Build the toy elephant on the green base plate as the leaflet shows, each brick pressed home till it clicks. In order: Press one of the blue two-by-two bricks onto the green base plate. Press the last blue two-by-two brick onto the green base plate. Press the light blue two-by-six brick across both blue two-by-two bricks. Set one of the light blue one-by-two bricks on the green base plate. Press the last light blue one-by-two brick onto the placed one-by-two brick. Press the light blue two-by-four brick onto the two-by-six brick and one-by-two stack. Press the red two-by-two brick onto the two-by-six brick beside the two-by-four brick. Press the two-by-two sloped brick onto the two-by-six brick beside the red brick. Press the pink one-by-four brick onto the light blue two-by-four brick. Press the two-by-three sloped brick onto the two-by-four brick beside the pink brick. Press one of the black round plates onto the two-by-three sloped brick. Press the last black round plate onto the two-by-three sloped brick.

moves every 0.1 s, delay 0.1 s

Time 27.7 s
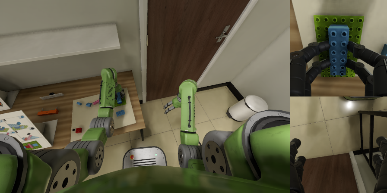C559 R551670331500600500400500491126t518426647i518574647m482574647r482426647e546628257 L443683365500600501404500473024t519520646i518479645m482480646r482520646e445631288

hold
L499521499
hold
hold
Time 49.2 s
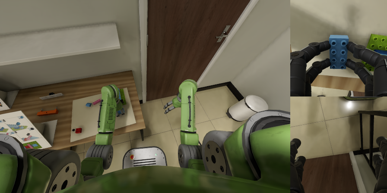C559 R551670330500600500400500491126t518426647i518574647m482574647r482426647e546628256 L449679335500600500455500589025t518520645i518479646m482479646r482520646e448634262

L491481541500458500500
L490490542500453500500
L490495541500452500500
L490497542501452500500
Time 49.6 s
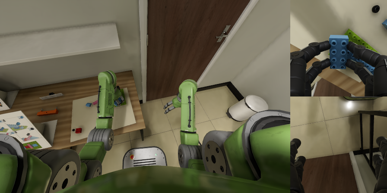C559 R551670330500600500400500491126t518426647i518574647m482574647r482426647e546628256 L445673352500600499412501547025t518520645i518479646m482479646r482520646e446630280

L490497542501453501500
L490498540501459501500
L491501536501467500500
L494505524501480500500
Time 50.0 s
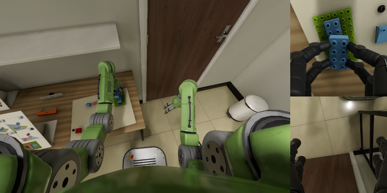C559 R551670330500600500400500491126t518426647i518574647m482574647r482426647e546628255 L441672369500600499401500485025t518520645i518479646m482479646r482520646e445624296

L497508512502491500500
L500506503
hold
hold
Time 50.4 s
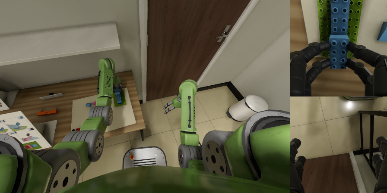C559 R551670330500600500400500491126t518426647i518574647m482574647r482426647e546628255 L440675375500600500404500472025t518520645i518479646m482479646r482520646e444623298

hold
L499502499500501500500
L499504499
L499504499
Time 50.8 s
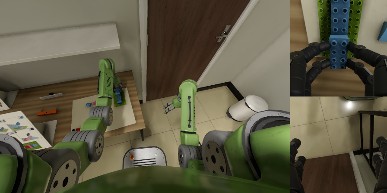C559 R551670330500600500400500491126t518426647i518574647m482574647r482426647e546628255 L440675375500600500404500472025t518520645i518479646m482479646r482520646e444623298

L500503499
L500503499
L500504499
L500508499
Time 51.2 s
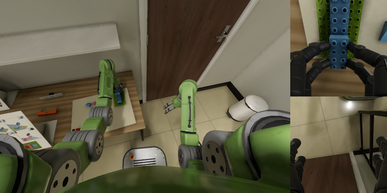C559 R551670330500600500400500491126t518426647i518574647m482574647r482426647e546628255 L440677375500600500404500473025t518520645i518479646m482479646r482520646e444623298

L500513499
L500516499
L500517499
L499517498
